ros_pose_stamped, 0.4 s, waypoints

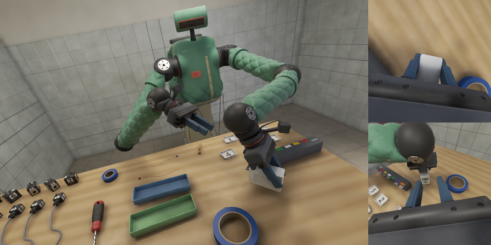R 837 -249 208, 74 55 -39, 64 -75 17, 32. L 987 -104 74, 44 32 -84, 64 -77 3, 40. Camera 1276 -397 482, -87 16 -46, 26 95 -17
right_pose: {position: {x: 0.8373, y: -0.2494, z: 0.2082}, orientation: {x: -0.763, y: -0.334, z: -0.539, w: 0.122}}
right_gripper: {position: 0.0321}
left_pose: {position: {x: 0.9871, y: -0.1037, z: 0.0739}, orientation: {x: -0.901, y: -0.329, z: -0.272, w: 0.080}}
left_gripper: {position: 0.0398}

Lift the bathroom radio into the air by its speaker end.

right_pose: {position: {x: 0.8738, y: -0.1923, z: 0.1932}, orientation: {x: -0.749, y: -0.361, z: -0.547, w: 0.097}}
left_pose: {position: {x: 0.9871, y: -0.1039, z: 0.1439}, orientation: {x: -0.897, y: -0.360, z: -0.256, w: -0.006}}
left_gripper: {position: 0.0260}
